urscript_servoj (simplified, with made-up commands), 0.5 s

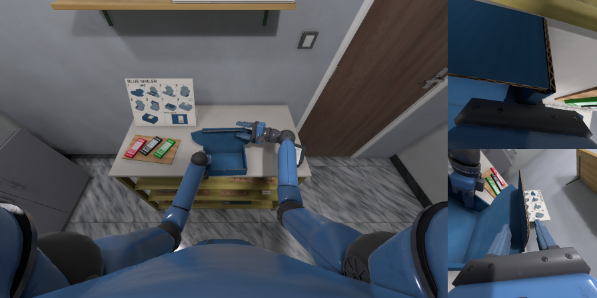R joints 7 19 83 75 -75 36, 636 -75 1035, 41 89 -19, 38 2 92, 50. L joints -15 8 87 -11 -64 20, 591 114 827, 54 3 -84, -4 100 0, 13. Torso joints 713. Base. Head 0 55. Camera 97 0 1629, 58 0 -82, 0 -100 0
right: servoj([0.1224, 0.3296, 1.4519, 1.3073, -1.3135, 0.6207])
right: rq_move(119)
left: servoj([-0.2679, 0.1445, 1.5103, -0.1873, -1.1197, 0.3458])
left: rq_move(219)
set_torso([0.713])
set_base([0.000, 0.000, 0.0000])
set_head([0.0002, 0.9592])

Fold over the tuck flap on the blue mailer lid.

right: servoj([0.1219, 0.3291, 1.4535, 1.3070, -1.3140, 0.6215])
left: servoj([-0.2693, 0.1451, 1.5090, -0.1937, -1.1175, 0.3554])
left: rq_move(233)
set_base([0.065, 0.000, 0.0020])
set_head([0.0015, 0.9599])
